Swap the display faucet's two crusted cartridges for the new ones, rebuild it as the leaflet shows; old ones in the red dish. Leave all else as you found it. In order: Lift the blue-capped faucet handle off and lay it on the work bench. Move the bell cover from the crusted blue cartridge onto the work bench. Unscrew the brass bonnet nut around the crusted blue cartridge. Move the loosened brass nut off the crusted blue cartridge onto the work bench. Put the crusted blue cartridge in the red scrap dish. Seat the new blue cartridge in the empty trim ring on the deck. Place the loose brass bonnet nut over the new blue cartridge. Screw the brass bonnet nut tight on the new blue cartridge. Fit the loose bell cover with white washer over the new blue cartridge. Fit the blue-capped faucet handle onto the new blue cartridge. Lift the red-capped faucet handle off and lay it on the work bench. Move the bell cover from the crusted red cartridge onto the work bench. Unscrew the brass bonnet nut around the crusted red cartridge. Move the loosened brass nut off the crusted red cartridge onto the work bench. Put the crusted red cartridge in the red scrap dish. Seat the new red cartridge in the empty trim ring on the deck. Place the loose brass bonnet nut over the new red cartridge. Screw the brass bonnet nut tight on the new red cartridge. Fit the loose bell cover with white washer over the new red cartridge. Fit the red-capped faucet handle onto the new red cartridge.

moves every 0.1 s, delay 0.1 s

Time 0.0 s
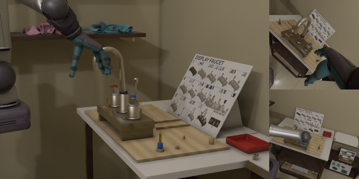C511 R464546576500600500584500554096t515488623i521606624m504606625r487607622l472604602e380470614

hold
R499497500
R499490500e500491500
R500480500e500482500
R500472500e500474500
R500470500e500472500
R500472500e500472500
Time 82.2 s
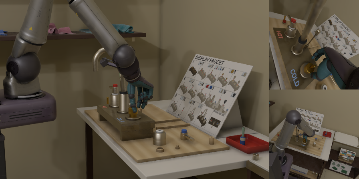C511 R502584611498600507555495584047t499512623i523574625m506574625r490540566l479539559e436464582

R470500480t519510501
R495499468t509509500
R516500468t501502500
R530501470t498499500
R529501476499501500500t497498500m499492499
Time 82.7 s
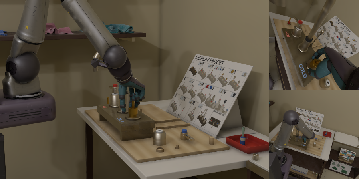C511 R499583605497600508554495584044t517521624i526579626m507581626r490540566l479539559e435464580

R513500497494502498500m499491499
R494500520492495497500i498489499m500497499
R487499527493476496500i499492499m500501500
R490500518496462497500
R497500505498467499500
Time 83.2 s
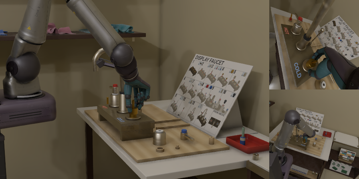C511 R500584607500600500537500593038t515520624i523572625m506574625r490540566l479539559e437465581

Ri501502501
hold
hold
Ri500501500
Rt500502500i500497500m500498500
R499500499t500505500i500494500m500495500
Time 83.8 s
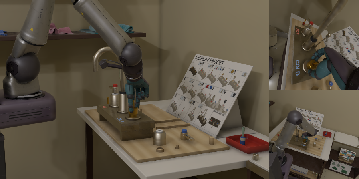C511 R500584607500600500521500598039t515520624i524573626m506574625r490540566l479539559e440466581

R499502499
Rt500504500i500494500m500495500
Rt500499500i500499500m500495500
Rt500501500i499498500m500499500
R499500500t501514497i499492498m500495498r500500498l500500499
Rt502526492i498487496m500490496r500500497l500500497
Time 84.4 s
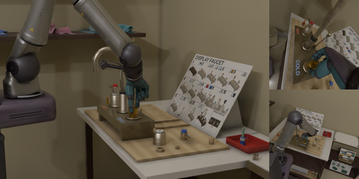C511 R500584607500600500521500598029t515524624i524567626m506568625r490540565l479539559e440466580

Rt501522493m500491496r500500497l501500497
R499500500501506500500t501522494m500490497r500500497
R499500500501515500500i498487497r500500497l501501498
R499499500500523500500r500500497l500500498
R499500500500527500500t503522494r500500497l500500498
